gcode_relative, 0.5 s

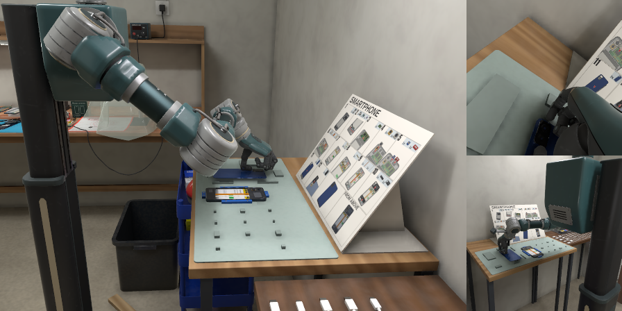R 489 122 858, 1 5 -100, 100 -4 1, 23, tips 16 20 107, 17 73 108, 6 44 74, -10 40 66, -21 39 60. Base. Camera 308 -979 1306, 9 94 -33, 100 -8 2

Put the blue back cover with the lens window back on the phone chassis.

G91 G1 X0.0 Y0.0 Z0.0 A0.0 B0.0 C0.0 S14.1
M100 (thumb) 0.9 6.9 -1.9
M100 (index) 1.3 -7.4 -1.7
M100 (middle) 0.8 0.0 -2.1
M100 (ring) 0.1 -0.4 -2.2
M100 (little) -0.7 -0.1 -2.0
